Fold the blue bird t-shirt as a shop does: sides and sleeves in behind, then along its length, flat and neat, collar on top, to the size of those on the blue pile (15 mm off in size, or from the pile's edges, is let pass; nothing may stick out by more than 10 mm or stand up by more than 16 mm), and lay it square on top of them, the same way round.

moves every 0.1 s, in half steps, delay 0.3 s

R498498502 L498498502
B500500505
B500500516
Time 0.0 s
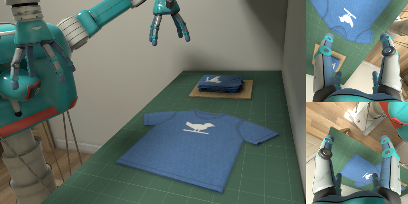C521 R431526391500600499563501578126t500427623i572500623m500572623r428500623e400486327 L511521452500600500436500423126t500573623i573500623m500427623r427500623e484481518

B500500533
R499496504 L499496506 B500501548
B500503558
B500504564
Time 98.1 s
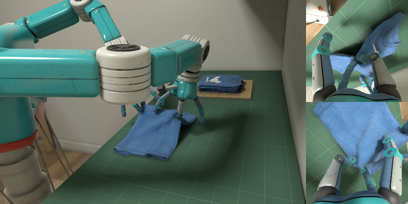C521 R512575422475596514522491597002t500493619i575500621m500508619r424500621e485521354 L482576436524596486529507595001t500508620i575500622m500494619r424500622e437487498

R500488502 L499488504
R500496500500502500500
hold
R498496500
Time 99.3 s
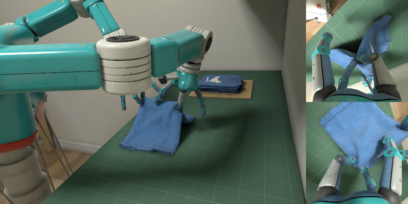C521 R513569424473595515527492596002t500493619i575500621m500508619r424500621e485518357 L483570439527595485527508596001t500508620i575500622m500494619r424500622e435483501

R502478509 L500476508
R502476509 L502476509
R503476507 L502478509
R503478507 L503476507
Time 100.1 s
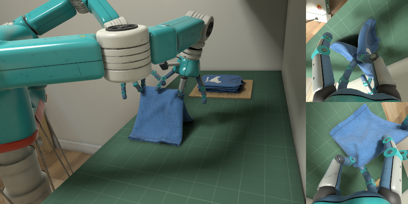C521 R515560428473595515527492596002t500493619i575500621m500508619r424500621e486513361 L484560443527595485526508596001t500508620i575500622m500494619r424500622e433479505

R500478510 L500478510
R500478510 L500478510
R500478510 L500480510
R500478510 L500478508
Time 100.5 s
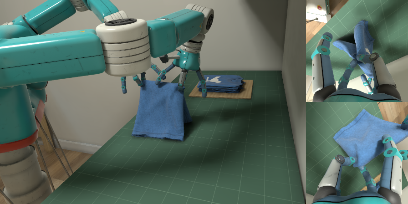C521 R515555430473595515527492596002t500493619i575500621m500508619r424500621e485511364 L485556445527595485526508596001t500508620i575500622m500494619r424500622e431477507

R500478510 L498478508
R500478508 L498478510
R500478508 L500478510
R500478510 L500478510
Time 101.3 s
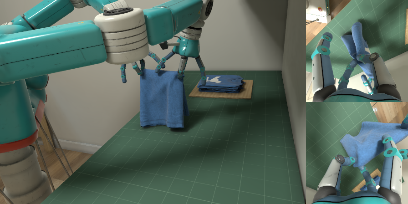C521 R516547435473595516527492596002t500493619i575500621m500508619r424500621e485507371 L485548449527595485526508596001t500508620i575500622m500494619r424500622e429473512

R493486503500506500500 L494486509500504500500
R493486503500504498500 L494486509500504500500
R491484504500504498500e499488496 L496486507500504500500e496498507
R493484505500506500500e499488496 L494488507500506500500e494496507
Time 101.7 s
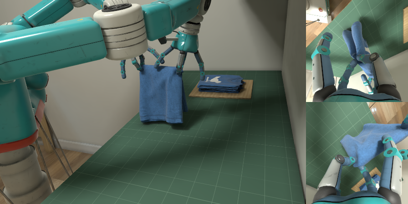C521 R516544436473595516528492596002t500493619i575500621m500508619r424500621e484505373 L485544452527595484528508596001t500508620i575500622m500494619r424500622e427472514

R493486503500506500500 L494486509500506500500
R493486503500504500500 L496486509
L497490505500502500500
hold
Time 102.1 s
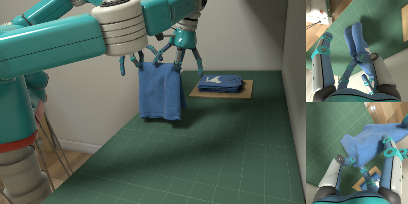C521 R514541437474595517532492594002t500493619i575500621m500508619r424500621e484503372 L484542453526595483532508594001t500508620i575500622m500494619r424500622e426472516

hold
hold
hold
hold
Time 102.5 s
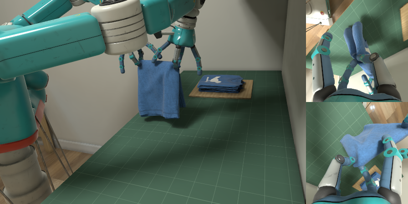C521 R514540438475595517533492594001t500493619i575500621m500508619r424500621e484502372 L484541455526595482533508594001t500508620i575500622m500494619r424500622e425471518

hold
hold
R496496499
hold
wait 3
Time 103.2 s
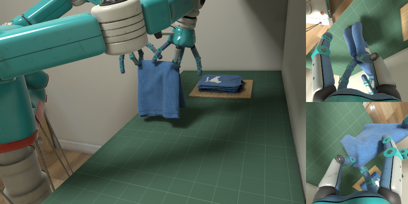C521 R514540438474595517533492594001t500493619i575500621m500508619r424500621e484502372 L484541455526595482533508594001t500508620i575500622m500494619r424500622e425471518

hold
hold
hold
hold
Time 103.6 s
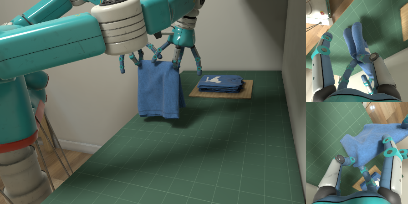C521 R514540438474595517533492594001t500493619i575500621m500508619r424500621e484502371 L484541455526595482533508594001t500508620i575500622m500494619r424500622e425471518

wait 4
R494498499502504498500 L498496502502504498500
R488496499502508498500 L495496505504508499500
R484496498504510499500 L492496506505508497500
R482496498505512497500 L490496508505510497500
R482496498505512497500 L490494510505512497500
R482494498505512497500 L490494510505512497500
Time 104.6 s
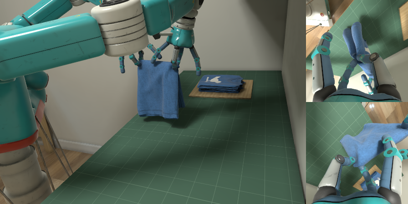C521 R513540437476595519536491593001t500493619i575500621m500508619r424500621e484503369 L484541455526595483536506593001t500508620i575500622m500494619r424500622e425471518

R480494499505512495500 L489496512505512495500
R478494499505514495500 L489496512505514495500
R476494499505514495500 L490494510505514495500
R476494499507514495500 L490494510505516495500
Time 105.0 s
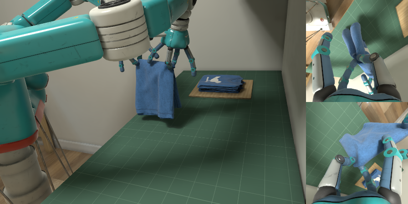C521 R509540437479595524544487589001t500493619i575500621m500508619r424500621e485503362 L482540457527595484544502590001t500508620i575500622m500494619r424500622e423470520

R476492499508516494500 L489494512505516495500
R476492499506516493500 L489494514506516493500
R473492500506516493500 L491494512506516493500
R473492500506518493500e496490472 L491494512506518493500
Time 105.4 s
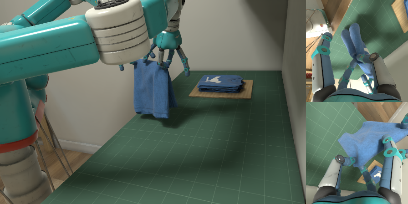C521 R505540437485595529551482584001t500493619i575500621m500508619r424500621e485503355 L481540460529595485552498585001t500508620i575500622m500494618r424500622e421470523

R473492500506518493500e496488474 L491494510506518493500
R473492500506518493500e496490481 L491492512506518493500
R473492500506518493500e496492481 L491492512506518491500
R473492500506518491500e496488489 L493492511506518491500
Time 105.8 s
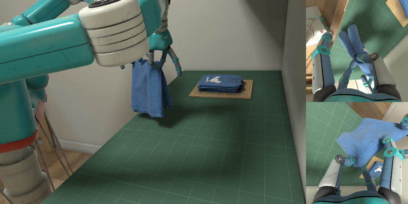C521 R499539437496594535562475575001t500493619i575500621m500508619r424500621e485502349 L479539463532593485564490576001t500508620i575500622m500494618r424500622e419469526

R473490500504518491500 L494492509506520491500
R473490500504518491500 L494492509504520493500
R473490502504518491500 L495492511504518491500
R473492502504518491500 L496492509504518491500
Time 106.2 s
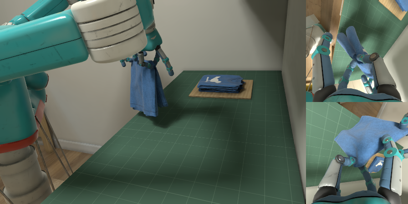C521 R494538437507592539570468564001t500493618i575500621m500508619r424500621e484500345 L477538466536592484573483566001t500508620i575500622m500494618r424500622e416469530

R475490501504520491500m500467468 L496492509502518490500
R477490501502520490500 L496492507502518490500
R475490502502518490500 L496492507502518490500
R475490502502516490500 L499492506502518490500
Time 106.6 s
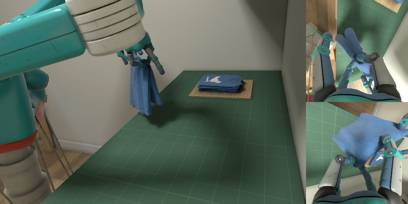C521 R489536438517590540575462554001t500493618i575500621m500508619r424500621e483497345 L477537467539590482579476556000t500508620i575500622m500494618r424500622e413469533

R477492501502516492500 L499490506502518492500
R479492503502516492500 L499490506502516492500
R479492503502516492500 L499492506502514490500
R481490502500516492500 L499492504502516490500
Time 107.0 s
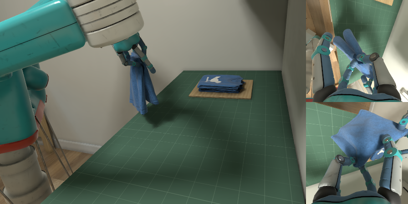C521 R484535438531587538579454541001t500493618i575500621m500508619r424500621e483494347 L477536469544587477585468543000t500508620i575500622m500494618r424500622e410471537

R481492502500514492500 L500492502502516492500
R483492502500514492500 L500492502499514494500
R483492502500514492500 L500492502499512494500m500531469
R485492503501512494500 L500492502499512494500
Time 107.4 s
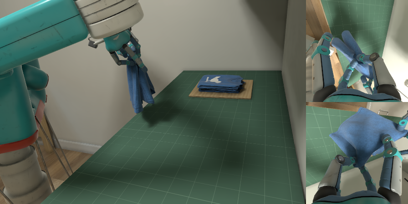C521 R480534439541585534580449531001t500493618i575500621m500508619r424500621e483491352 L477534470547584473587462531000t500508620i575500622m500494618r424500622e408472540

R487492503501510494500 L502492502499510494500e494500507
R489494502499510494500 L502494502501508494500
R492494500 L500496500501506496500
L498498500
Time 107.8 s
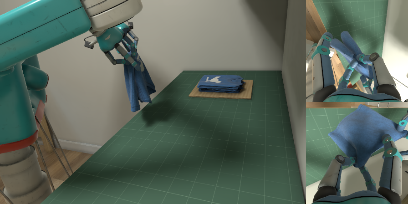C521 R477532439549582530580444523001t500493618i575500621m500508619r424500621e483488358 L477533471548582468588458523000t500508620i575500622m500495618r424500622e407474543

hold
hold
hold
hold
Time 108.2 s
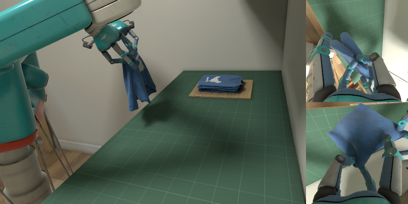C521 R476532439553581527579442519001t500493618i575500621m500508619r424500621e482487361 L478532471549581466587455519000t500508620i575500622m500495618r424500622e406474543

hold
hold
R498498500
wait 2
Re505522503
Re513550505
Re514564509
Re511566515
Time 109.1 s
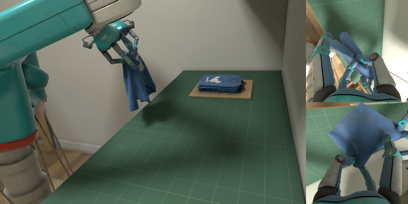C521 R476532439552581527579442519001t500493618i575500621m500508619r424500621e482487361 L478532471549581466587455519000t500508620i575500622m500495618r424500622e406473543

Re507560514
hold
hold
hold
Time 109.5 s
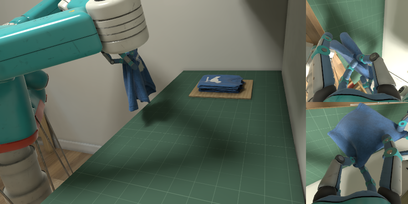C521 R476532439552581528579442520001t500493618i575500621m500508619r424500621e485500363 L478532471549581466587455519000t500508620i575500622m500495618r424500622e406474543

hold
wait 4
B500500505
B500500516
B500500531
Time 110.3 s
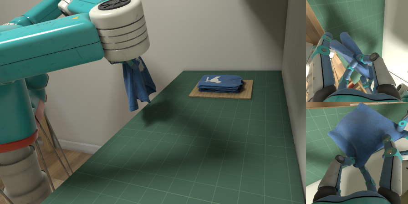C521 R476532439552581528579442520001t500493618i575500621m500508619r424500621e485503364 L478532471549581466587455519000t500508620i575500622m500495618r424500622e406474543

L496496501 B500501544
R498498502 B500503553
L500498502 B500504561
B500506567
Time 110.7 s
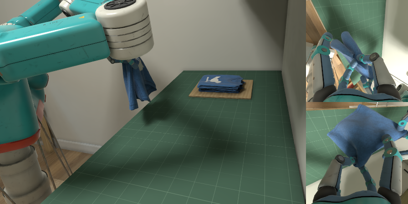C521 R476532442552581529578442522001t500493618i575500621m500508619r424500621e488503368 L476533474549581468587455521000t500508620i575500622m500495618r424500622e401474544

R498498502 B500508570
L498498500 B500511572
B500513569
B500516563
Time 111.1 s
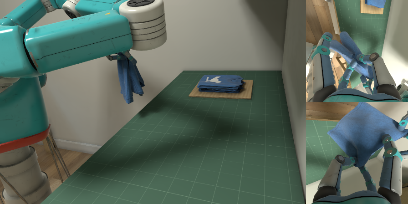C521 R470532460545580539572442537001t500493618i575500621m500508619r424500621e496503388 L464532491555581478581455538000t500508620i575500622m500495618r424500622e378474546

B499519555
B498521546
B498523540
B498525532
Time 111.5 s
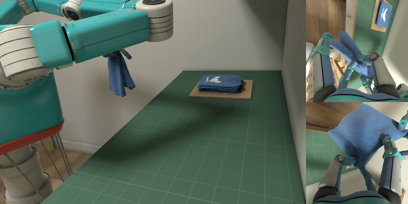C521 R462532477536580547564442551001t500493618i575500621m500508619r424500621e502503416 L450532507558581489572455553000t500508620i575500622m500495618r424500622e352474542

R500498500 B497527516
L502498498 B498528505
B505528503
B516528496
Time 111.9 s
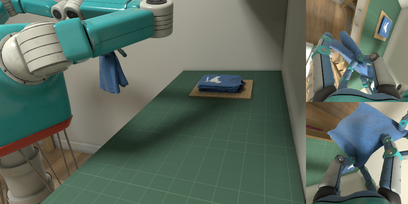C521 R454532489529580552556442559001t500493618i575500621m500508619r424500621e503503431 L438532516559581498563455563000t500508620i575500621m500495618r424500622e338474538

R503500505 B527528485
L507502504 B537527481
B545526479
B551525478
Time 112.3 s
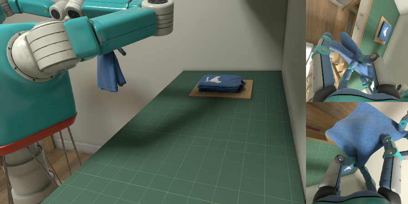C521 R453531495527580553553441562001t500493618i575500621m500508619r424500621e505503440 L436532522559580501560455566000t500508620i575500621m500495618r424500622e336474540

B556524478
L502498500 B561523478
B561522478
B559521478
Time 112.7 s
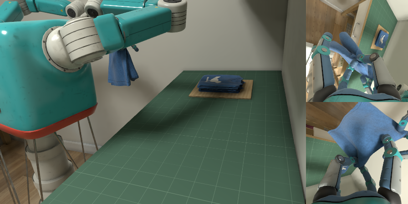C521 R464532511526580553552442562001t500493618i575500621m500508619r424500621e517503458 L446532537559581501560455567000t500508620i575500621m500495618r424500622e348474557

R497496495500500500500 B555520478
B549519477
B542518477
B533518477
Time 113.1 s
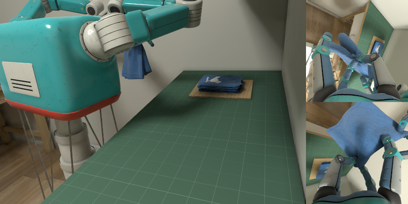C521 R482532537526581553552442562001t500493618i575500621m500508619r424500621e533503481 L465533563559581501560455567000t500508620i575500621m500495618r424500622e364474579

B521518477
B510518476
B501518473
B496517474
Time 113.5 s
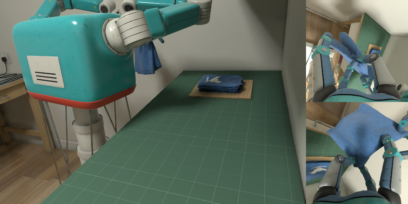C521 R494532553526581553552442563001t500493618i575500621m500508619r424500621e545503497 L476533580559581501560456567000t500508620i575500621m500495618r424500622e375474595

B495515478
B496514475
B497513463
L501496496 B496512453
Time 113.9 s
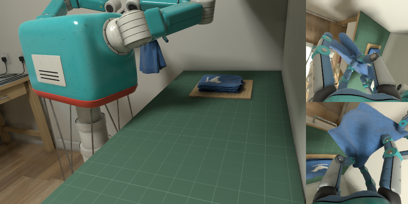C521 R499532551529581551556442559001t500493618i575500621m500508619r424500621e547503492 L483532579559581498564455563000t500508620i575500621m500495618r424500622e383474601

R503498497 L503498497 B496510445
B497508442
B498506434
B498504428
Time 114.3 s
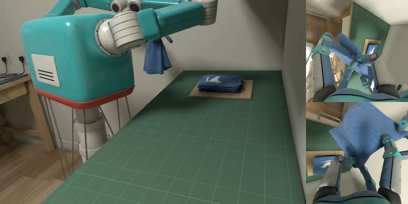C521 R505532543535581548562442552001t500493618i575500621m500508619r424500621e546503479 L492532572558581491570455556000t500508620i575500621m500495618r424500622e396474605

B498501425
R500496498500502500500 L500496498 B499498425
B500495423
B501493422
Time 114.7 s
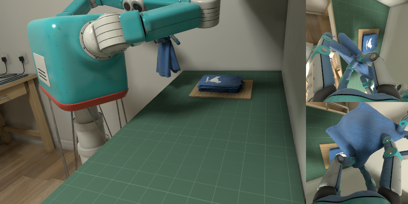C521 R514532526544581540571442539001t500493618i575500621m500508619r424500621e542503455 L507532557556581480580455541000t500508620i575500621m500495618r424500622e420474609

B501491423
B501488429
B501485435
B501482443
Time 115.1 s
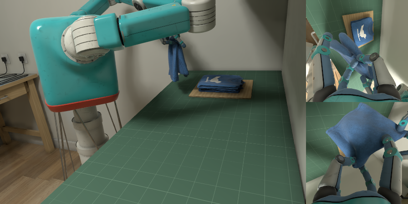C521 R520532507551581530578442524001t500493618i575500621m500507619r424500621e531503430 L520532540550581469586455524000t500508620i575500621m500495618r424500622e448474607

B501480453
R500498502 B500478460
B499476468
L498498502 B499475473
